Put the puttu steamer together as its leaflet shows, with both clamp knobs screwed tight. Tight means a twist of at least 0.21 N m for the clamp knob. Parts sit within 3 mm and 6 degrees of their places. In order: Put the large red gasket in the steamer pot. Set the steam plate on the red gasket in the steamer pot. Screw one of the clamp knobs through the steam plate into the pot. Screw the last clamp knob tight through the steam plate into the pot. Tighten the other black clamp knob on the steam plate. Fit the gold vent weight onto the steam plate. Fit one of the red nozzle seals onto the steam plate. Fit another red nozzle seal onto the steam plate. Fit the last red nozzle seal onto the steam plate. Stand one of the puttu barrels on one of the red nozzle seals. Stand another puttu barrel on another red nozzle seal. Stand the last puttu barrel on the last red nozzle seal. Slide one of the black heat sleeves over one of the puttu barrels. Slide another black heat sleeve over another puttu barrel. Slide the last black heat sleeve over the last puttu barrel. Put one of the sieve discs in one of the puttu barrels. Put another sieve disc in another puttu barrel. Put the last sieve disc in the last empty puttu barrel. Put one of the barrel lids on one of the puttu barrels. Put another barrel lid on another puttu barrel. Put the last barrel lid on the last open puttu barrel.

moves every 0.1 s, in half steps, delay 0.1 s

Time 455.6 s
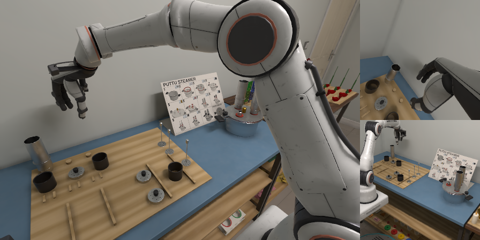C530 R397579393487599507414486548064t521524677i533609678m509609678r486557594l470556584e528510323

R384508461502492506500
R394510465502494506500
R406516469502494504500
R426526477500494504500
R444534485500496504500
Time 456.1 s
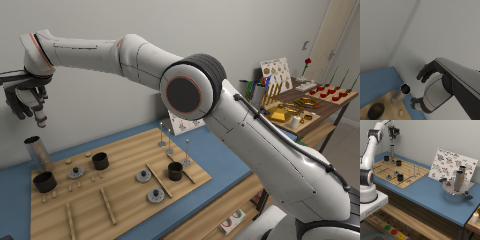C530 R368583382486599507411484542064t521524677i533609678m509609678r486557594l470556584e505530326

R468540492
R488538498
R500522502
hold
hold
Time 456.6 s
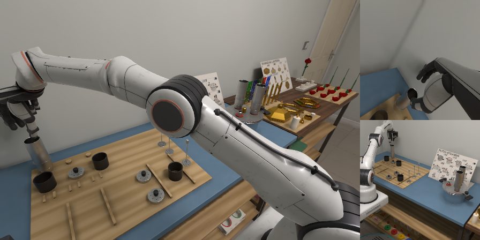C530 R361592380485599507410483541064t521524677i533609678m509609678r486557594l470556584e498540327

hold
hold
R506498502
R508498504
hold
R504496502
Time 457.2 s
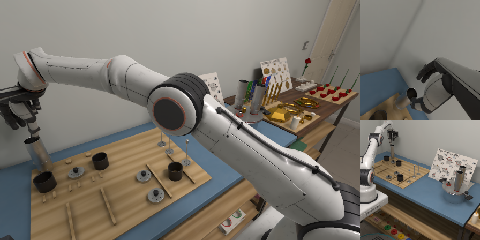C530 R362592381484599507410483541064t521524677i533609678m509609678r486557594l470556584e499539327

hold
hold
R506522496500498500500
R508546496
R506558496
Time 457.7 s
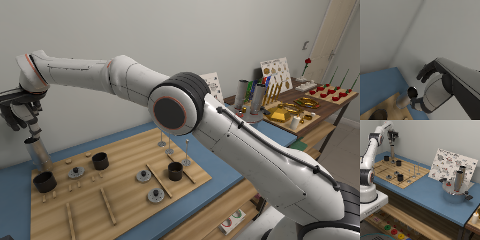C530 R362596381485599506410483540064t521524677i533609678m509609678r486557594l470556584e499539327

R504550498502500502500
R504540498
R504526500
R504514500
hold
